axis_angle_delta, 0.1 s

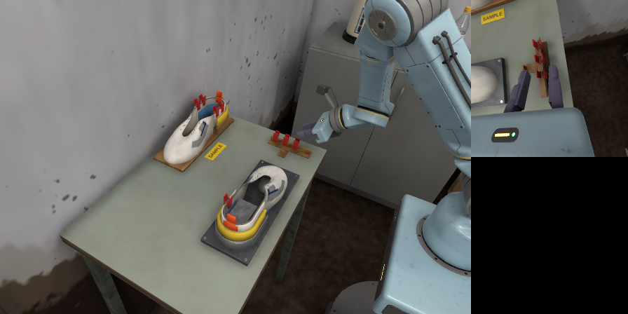R 490 -150 77, 80 0 -59, -1 -100 0, 32. Camera 325 630 638, 33 -66 -67, -87 -49 5

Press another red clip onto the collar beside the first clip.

position: 0.0 0.1 0.0; rotation: -0.19 0.15 0.97 0.1
